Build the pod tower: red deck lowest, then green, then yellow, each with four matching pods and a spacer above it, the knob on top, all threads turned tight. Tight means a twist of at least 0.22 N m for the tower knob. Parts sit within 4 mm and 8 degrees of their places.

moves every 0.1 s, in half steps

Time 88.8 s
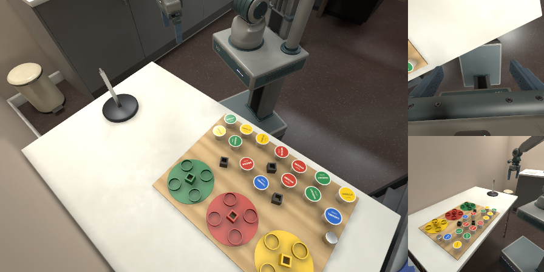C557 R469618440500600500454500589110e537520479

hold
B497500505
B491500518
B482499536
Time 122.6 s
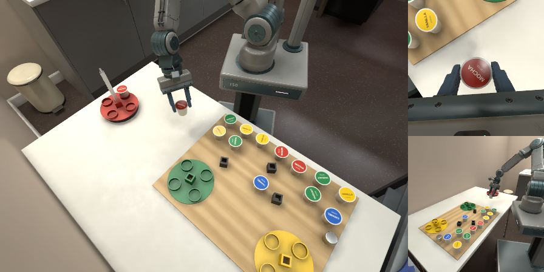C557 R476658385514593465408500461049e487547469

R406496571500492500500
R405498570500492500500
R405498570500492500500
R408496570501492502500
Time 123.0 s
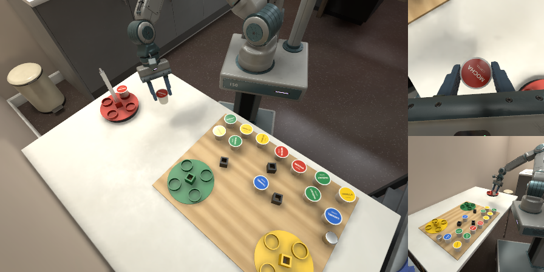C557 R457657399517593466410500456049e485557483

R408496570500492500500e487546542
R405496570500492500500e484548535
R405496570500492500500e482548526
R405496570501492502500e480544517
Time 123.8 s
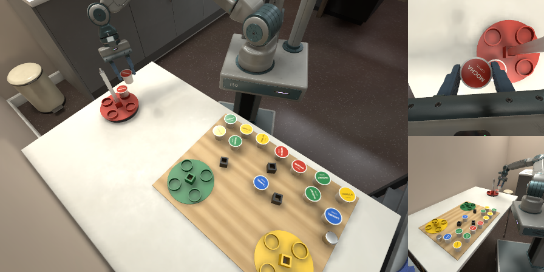C557 R415655428520592468416500446049e476576491

R393500534501494502500e448556454
R394508500e440562430
R403520465
R428538432
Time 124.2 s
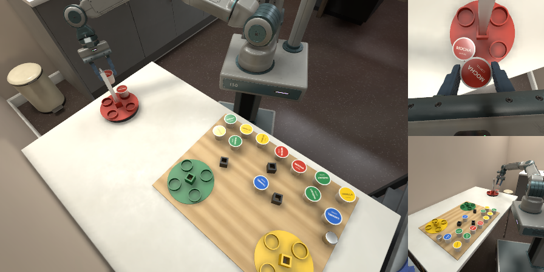C557 R396656429521593468417499444049e465589478

R455548414
R478546421
R489534443
R495518471
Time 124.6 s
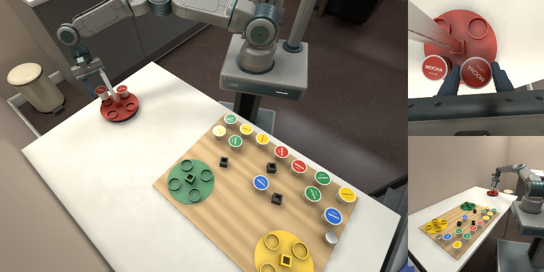C557 R390665414520593469417499444049e458597464

hold
R500500497
hold
hold
hold
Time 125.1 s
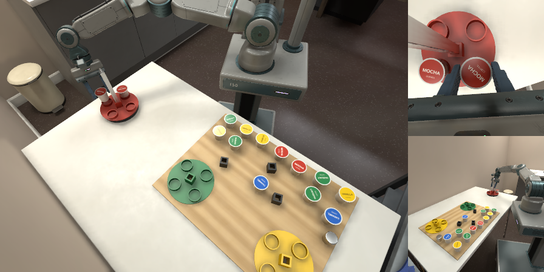C557 R390666413520593469417499444049e458598463

R501514502
R501528502
R501536502502500499500
R500530500
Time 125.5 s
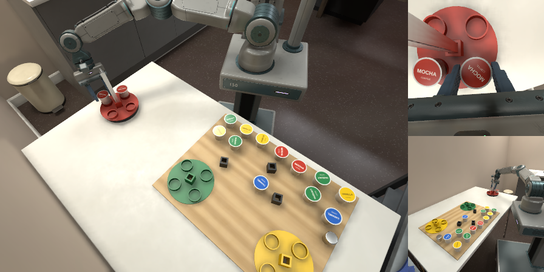C557 R390670413520593469417499444049e458600463

R500518500
hold
R500500500
hold
R502500499500500500511
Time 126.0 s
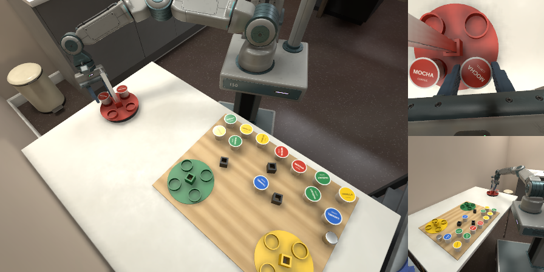C557 R390673413520593469417500444049e458601462

hold
R500500500
hold
R500496500
R500478500
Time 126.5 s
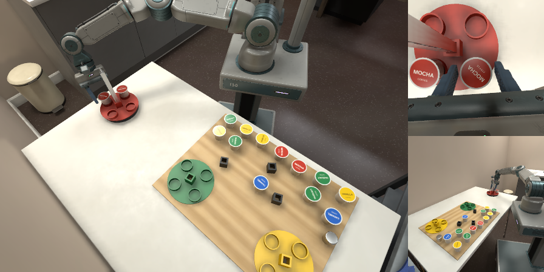C557 R390673413520593469417500444060e458601462

R500456503
R501432524e510468520
R506418548
R522424571
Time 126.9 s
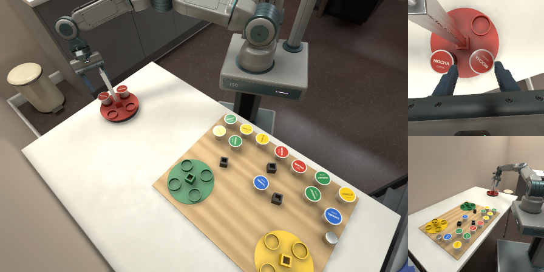C557 R390658419520593469417499444060e459595466

R546440573
R576462550
R603478520e561432587
R617492489e560440572
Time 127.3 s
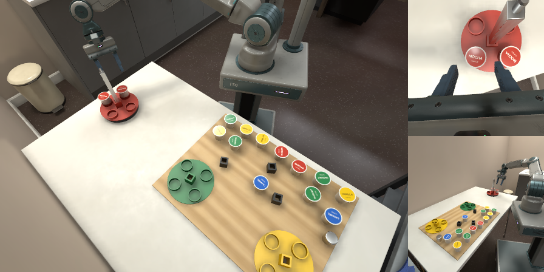C557 R407652428520593469417500444060e469581483

R617500472
R611504458499502498500
R607506449499504498500
R604506441499506498500
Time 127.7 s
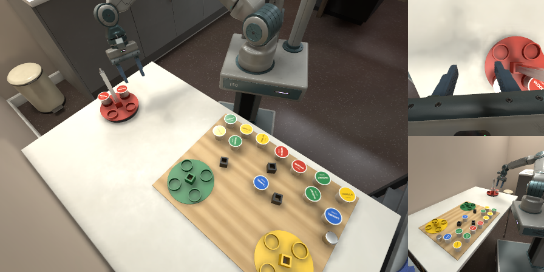C557 R430653419520593469416500446060e480570491

R602506435500506500500
R598508431500506500500e518462484
R596508427499506498500
R593510427499506498500
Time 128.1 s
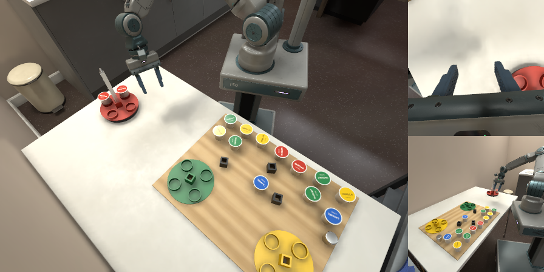C557 R450655405519593468413500450060e484561488

R592508426500506500500
R593508424500506500500
R592508426500506500500
R592510426499506498500
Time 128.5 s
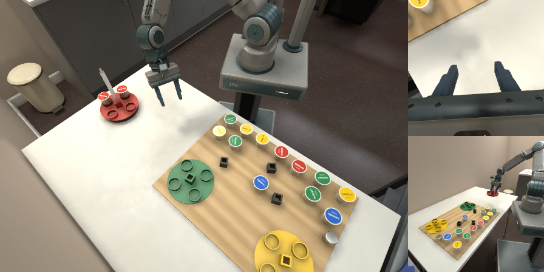C557 R468657390517593468411500454060e486552477

R592510426499506498500
R592508426499506498500
R592508426500506500500e511466412
R592508426500506500500e516466405
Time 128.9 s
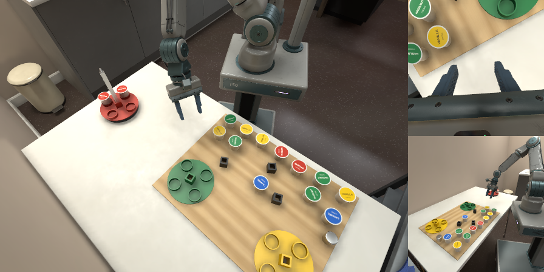C557 R484658377516593467409500458060e487545460

R593510427500508500503e524466396
R594508429500508500500
R596508427500506500500
R595508430500506500500
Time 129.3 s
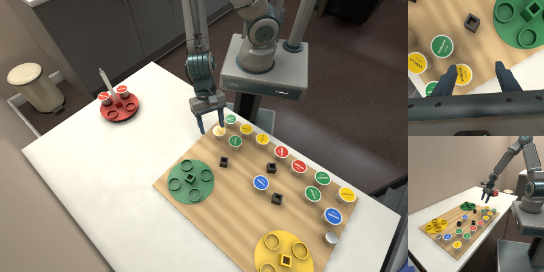C557 R503660362514593466407500462063e494538438

R599510435500506500500
R601510441498506501500
R602508445497506500500
R600508449499506498500
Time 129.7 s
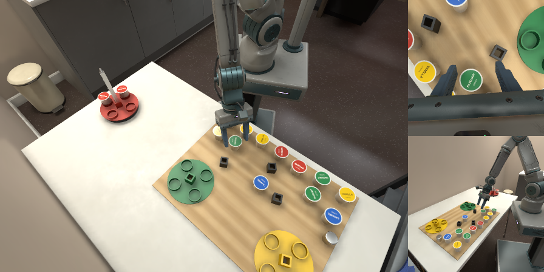C557 R525662349512593464405500468063e509534417

R599508455500506500500
R600508457500506500500
R604508461500506500500
R603508464500506500500
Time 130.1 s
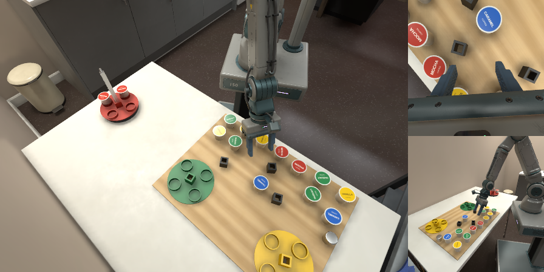C557 R545664340510593464404500473063e529532403

R607508466500504500500
R609508465500504500500
R610510467500506500500
R601508468500506500500
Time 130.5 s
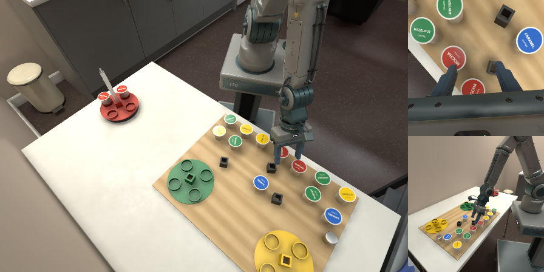C557 R566666333509593463403500477063e550534395

R582506476
R551502484500502500500
R524502495
hold
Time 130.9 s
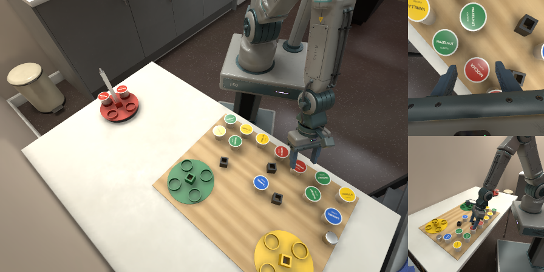C557 R575667330508593464402500478063e561536393

hold
hold
R500510500
R500524500
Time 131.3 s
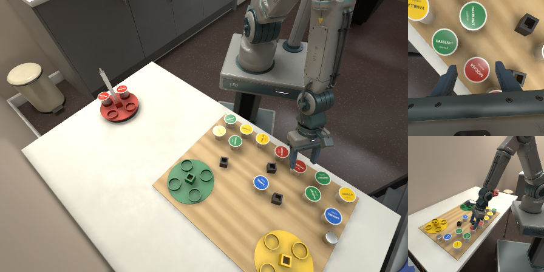C557 R575668330508593464402500478063e562536393

R500534500
R500538500500500500497
R498534501
R498530501500500500497
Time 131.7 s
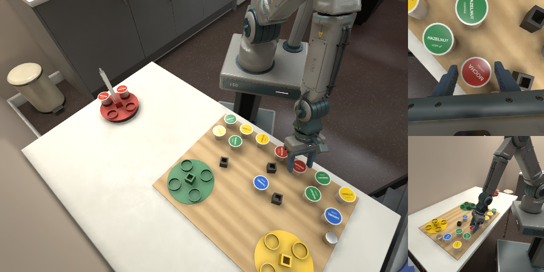C557 R575675330508593464402500478057e564540387

R500516500
R500506500500500500497
hold
R500500500500500500497
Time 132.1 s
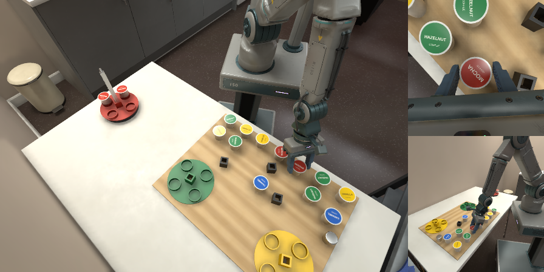C557 R575676330508593464402500478054e565542386

hold
R500500500500500500497
hold
R500496500500500500497
R500478500
